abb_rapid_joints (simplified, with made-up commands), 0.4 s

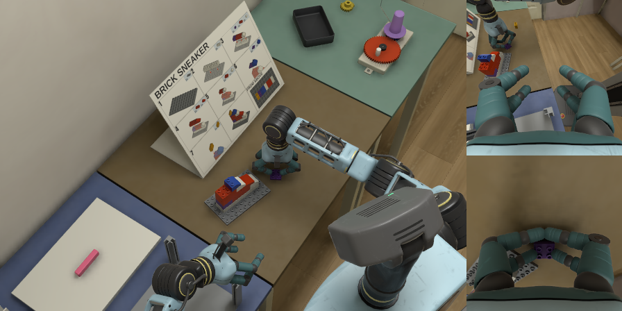R joints 40 23 -33 70 37 -97 153, 551 -241 4, 0 0 -100, -68 -73 0, 0, tips 19 -6 108, 19 7 108, -19 18 109, -19 -18 109. L joints 32 65 -41 136 -78 54 -128, 338 52 209, 0 -82 -57, -100 -1 1, 44, tips 19 30 131, 19 -30 131, -19 -31 131, -19 30 131. Torso joints 723. Base. Camera -96 421 1446, 44 -35 -83, -64 -77 -2
T_ROB_R: MoveAbsJ [40.4,22.7,-32.6,70.1,36.9,-97.1,153.0], v10, fine, tool0;
T_ROB_R: g_MoveTo 0.0;
T_ROB_R: Set_thumb [18.6,-5.8,108.1];
T_ROB_R: Set_index [18.6,6.7,108.0];
T_ROB_R: Set_middle [-18.6,17.9,109.0];
T_ROB_R: Set_ring [-18.6,-18.2,108.9];
T_ROB_L: MoveAbsJ [32.0,65.3,-41.2,136.0,-78.0,53.6,-128.1], v10, fine, tool0;
T_ROB_L: g_MoveTo 44.2;
T_ROB_L: Set_thumb [18.6,29.9,131.4];
T_ROB_L: Set_index [18.6,-30.5,130.6];
T_ROB_L: Set_middle [-18.6,-30.5,131.1];
T_ROB_L: Set_ring [-18.6,30.0,130.8];
Set_torso [722.7];
Set_base [0.0,0.0,0.0];

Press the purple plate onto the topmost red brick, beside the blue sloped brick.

T_ROB_R: MoveAbsJ [42.7,24.4,-32.7,74.1,39.3,-101.9,154.7], v100, fine, tool0;
T_ROB_R: Set_thumb [18.6,-6.0,107.8];
T_ROB_R: Set_index [18.6,5.8,107.2];
T_ROB_R: Set_middle [-18.6,14.5,107.4];
T_ROB_R: Set_ring [-18.6,-14.8,107.3];
T_ROB_L: MoveAbsJ [32.1,65.3,-41.1,136.1,-78.0,53.7,-128.0], v10, fine, tool0;
T_ROB_L: g_MoveTo 44.3;
T_ROB_L: Set_index [18.6,-30.6,130.5];
T_ROB_L: Set_middle [-18.6,-31.1,131.0];
T_ROB_L: Set_ring [-18.6,29.6,130.7];
Set_base [0.2,0.0,0.0];
